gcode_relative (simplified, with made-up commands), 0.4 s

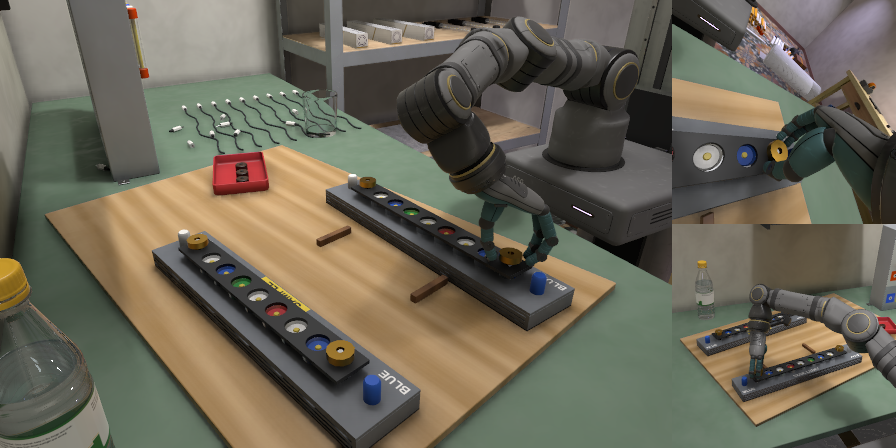R 481 252 70, 0 1 -100, -85 53 1, 33, tips 13 17 105, 18 62 106, 3 62 106. Base. Camera 910 655 411, -38 -80 -47, -90 44 -3

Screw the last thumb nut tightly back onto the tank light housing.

G91 G1 X-0.7 Y-0.4 Z0.4 A0.2 B0.1 C0.2 S28.9
M100 (thumb) 0.1 3.4 0.0
M100 (index) 0.0 -3.0 0.0
M100 (middle) 0.0 -3.1 0.0
